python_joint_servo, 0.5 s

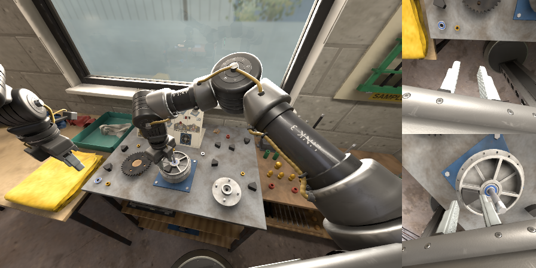R joints 107 -17 -112 78 -66 22 135, 484 97 136, 0 0 -100, 77 -63 0, 39. L joints 135 50 -126 123 -76 23 127, 431 361 250, 0 0 -100, -49 -87 0, 33. Torso joints 762. Base. Head -7 43. Camera 133 -10 614, 73 -9 -68, -12 -99 0
right.servo_j([1.870, -0.291, -1.960, 1.353, -1.160, 0.379, 2.354])
right.gripper.move(0.039)
left.servo_j([2.356, 0.879, -2.193, 2.147, -1.331, 0.408, 2.222])
left.gripper.move(0.033)
torso.move(0.762)
base.move(0.000, 0.000, 0.000)
head.move(-0.123, 0.745)

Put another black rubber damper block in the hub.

right.servo_j([2.073, -0.201, -1.996, 1.389, -1.132, 0.577, 1.875])
right.gripper.move(0.050)
left.servo_j([2.354, 0.875, -2.193, 2.144, -1.330, 0.408, 2.223])
